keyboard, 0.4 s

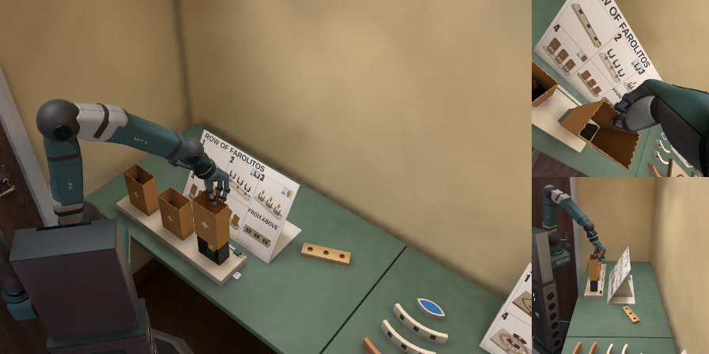R -125 1187 1086, -2 95 -32, 66 25 71, 0, tips 16 40 125, 24 54 125, 7 54 126. Base. Camera 1451, 2 70 71, 100 -2 0

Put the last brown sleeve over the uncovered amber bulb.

> d1 f27 s1
